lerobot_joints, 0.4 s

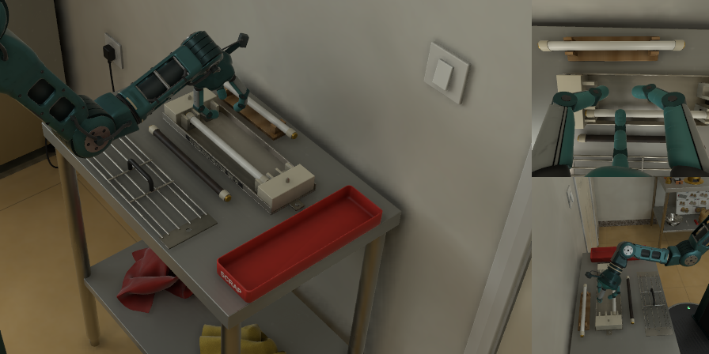R joints 15 23 84 35 -70 114, 610 -84 85, 30 -9 -95, -70 -70 -15, 41, tips 0 -29 152, 25 14 152, -25 14 153. Torso joints 714. Base. Camera -585 -931 1228, 63 38 -68, 55 -83 4
{"j1.pos": 15.4, "j2.pos": 23.2, "j3.pos": 84.3, "j4.pos": 35.5, "j5.pos": -70.3, "j6.pos": 114.2, "grip.pos": 28, "thumb_x.pos": 0.0, "thumb_y.pos": -28.8, "thumb_z.pos": 152.4, "index_x.pos": 24.9, "index_y.pos": 14.4, "index_z.pos": 152.1, "middle_x.pos": -24.7, "middle_y.pos": 14.2, "middle_z.pos": 152.7, "t1.pos": 713.8, "forward.pos": 0.0, "left.pos": 0.0, "turn_left.pos": 0.0}

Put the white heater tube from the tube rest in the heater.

{"j1.pos": 13.6, "j2.pos": 28.3, "j3.pos": 71.4, "j4.pos": 40.2, "j5.pos": -55.1, "j6.pos": 103.1, "grip.pos": 27, "thumb_x.pos": 0.0, "thumb_y.pos": -28.9, "thumb_z.pos": 152.4, "index_x.pos": 24.7, "index_y.pos": 14.6, "index_z.pos": 152.2, "middle_x.pos": -25.4, "middle_y.pos": 14.4, "middle_z.pos": 152.5, "t1.pos": 713.8, "forward.pos": 0.0, "left.pos": 0.0, "turn_left.pos": 0.0}
